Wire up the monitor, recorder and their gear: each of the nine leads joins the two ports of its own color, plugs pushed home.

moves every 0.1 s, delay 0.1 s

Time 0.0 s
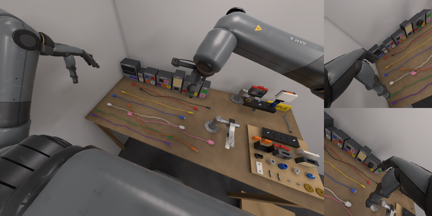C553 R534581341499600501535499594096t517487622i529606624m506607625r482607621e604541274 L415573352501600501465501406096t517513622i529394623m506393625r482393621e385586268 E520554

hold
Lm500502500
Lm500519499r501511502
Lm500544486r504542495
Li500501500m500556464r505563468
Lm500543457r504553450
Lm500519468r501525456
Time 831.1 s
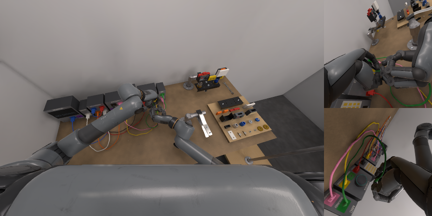C557 R490638337470506595405501470016t519527624i525568625m506549619r488533567e583617232 L487639342507600502431506428000t517465607i525446609m506455564r486457556e402605264 E500558

Rt501514500i499484495m500499499
Ri499484495
Ri499485494
Rt500504499i499485493
Rt500506498
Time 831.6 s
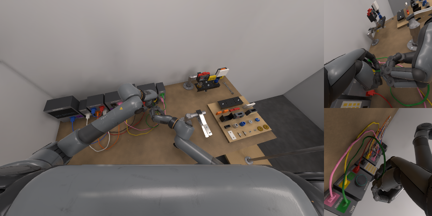C557 R490638337470506595405501470000t519538624i524556622m506548618r488533567e582617232 L487639342507600502431506428000t517465607i525446609m506455564r486457556e402605263 E500558

Rt500509497i499486493
Rt500512495i499486492m500501500
Rt501514494
Rt501516493
Rt501518493i499486493m500500501
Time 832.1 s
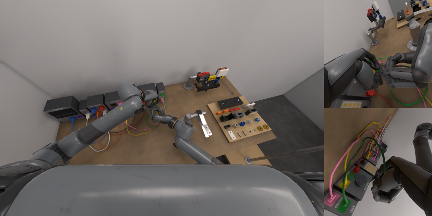C557 R490638337470506595405501470000t519538623i524554621m506547617r488533567e582617232 L487639342507600502431506428000t518465608i525446609m506455564r486457556e402605263 E500558

hold
hold
Lt501493498i499509494
R500499499 L499499500t501498499i500503498
R501498499 Lt500501500i500499500
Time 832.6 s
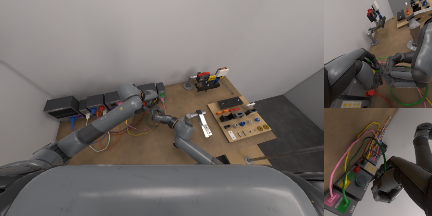C557 R490638337470506595405501470000t519538623i524554621m506547618r488533567e582617232 L487639342507600502431506428000t518465608i525446609m506455564r486457556e402605263 E500558

L500499500t500501500i500499500
R500498500 L500499500t500502500i500498500
R500498500 L499498501t500503500i500498500
L498491502t500507501i501492500m500501502r500501502
L494484502t500511500i502485500m500501506r500501505
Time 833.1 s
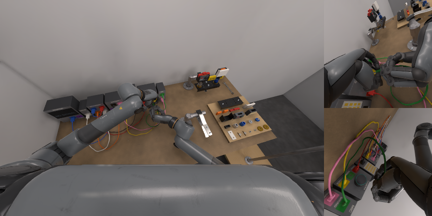C557 R490637337470506595405501470000t519538623i524554621m506547618r488533567e583616233 L487638342506600502431506428001t518468608i525444609m506455564r486457556e402604264 E500558

L479477497m500502507r500501505
L462475490500499500500t500505499i501493500m500501507r500501505
L451479486500491500500m500500505r500501505
R499500499 L448489485500482500500r500501505
R498503501500500497500 L451504488500476500500m500499502
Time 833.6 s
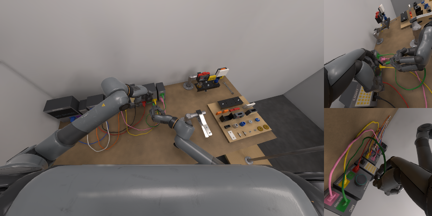C557 R490637337470506595405501470000t518538623i524554621m506547618r488533567e583616232 L472627339506600503435506424018t518478608i526430609m506457573r487459563e392598257 E500558

R496508504500501492500 L458516491500473501500
R493516507499502484500 L466521494500474501500
R489522511499502478500 L474520496501479500500
R487527514499503475500 L484515498501487500500
R487530516499503475500 L493508500500494501500
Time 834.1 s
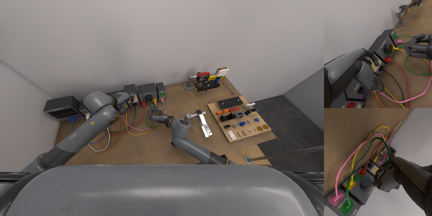C557 R486644340475513596406522472000t518538623i524554621m506547618r488533567e584616242 L450634335505600505474507404018t518478608i526430609m506456574r487460566e390600236 E500558

R488528519498502481500 L498503500
R491523521499501488500 L500501500
R495514514 L500501500
R498506506499500499500
hold
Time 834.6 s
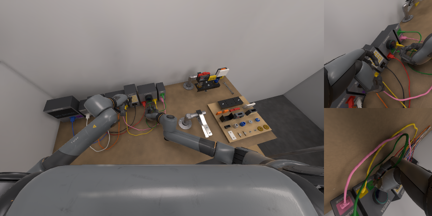C558 R481657349483520597416549475000t518538623i524554621m506547618r488533567e579614261 L448636334504600505479506402018t518478608i526430609m506456574r487460566e391601234 E500558

R500500500
hold
hold
hold
R499499502502501500500
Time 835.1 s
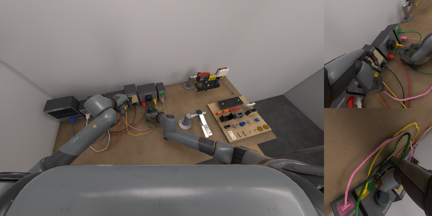C557 R481657350483521596416548475000t518538623i524554621m506547618r488533567e579614262 L448636334504600506479506402018t518478608i526430609m506456574r487460566e391601234 E500558

R499499504504502501500
R499499504504502501500
R500500504504502501500
R500499504504502501500
R500500504503501501500
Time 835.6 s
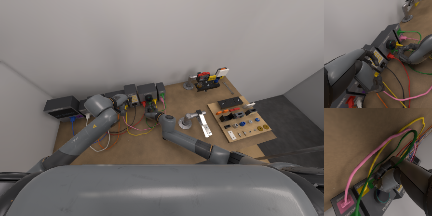C557 R481657352486514598415548481000t518538623i524554621m506547618r488533567e574617257 L448636334504600506479506402018t518478608i526430609m506456574r487460566e391601234 E500558

R500500504502501501500
R499499504
R499500504
R499500504
R499500504
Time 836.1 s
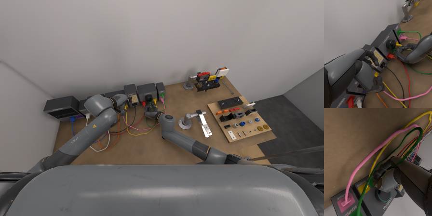C557 R481657354487512598414548483000t518538623i524554621m506547618r488533567e571619255 L448636334504600506479506402018t518478608i526430609m506456574r487460566e391601234 E500558

R498499504
hold
R500500500
Rt501504500
Rt502505500
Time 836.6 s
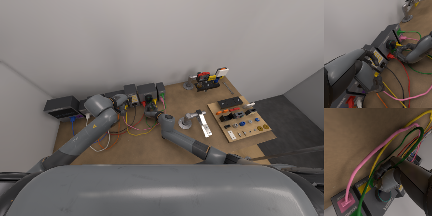C557 R481657355487512598414548483000t518538623i524554621m506547617r488533567e570619255 L448636334504600506479506402018t518478608i526430609m506456574r487460566e391601234 E500558

Rt503508499
Rt503513498i499488494
Rt502517495m500502502
Rt502519493
hold
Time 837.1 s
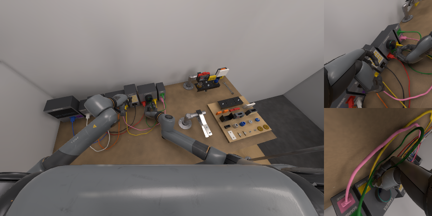C557 R480657355487512598414548483000t520538625i524553621m506546617r488533567e570619255 L448636334504600506479506402018t518478608i526430609m506456574r487460566e391601234 E500558

Rt499503497
R499500501t498505496
R498501501t498507495
R497502500t498512494m500503502
R496503500t499517493i499490495m500504503
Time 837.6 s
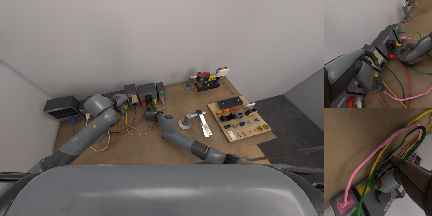C557 R480657355487512598414548483000t519535623i524551620m506544616r488533567e570619255 L448636334504600506479506402018t518478608i526430609m506456574r487460566e391601234 E500558

Rt499519494
hold
hold
hold
R499501501
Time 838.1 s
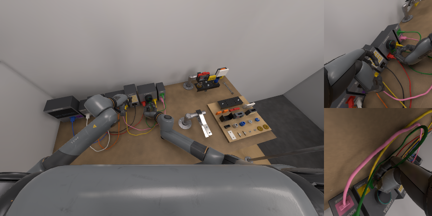C557 R479658355487512599414548483000t518536623i524551620m506545617r488533567e568619255 L448636335504600506479506402018t518478608i526430609m506456574r487460566e391601234 E500558

R498502502
R498503503
R498503504
R498502505
R498501506
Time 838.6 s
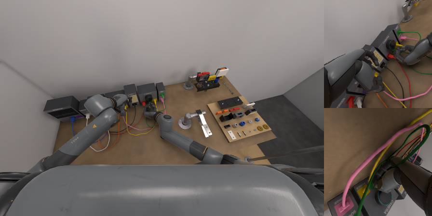C557 R478658355487511599414548483000t517536623i524552621m506546617r488533567e567620255 L448636335504600506479506402018t518478608i526430609m506456574r487460566e391601234 E500558

R498501507
hold
hold
hold
R499501507t505516494
R499501509
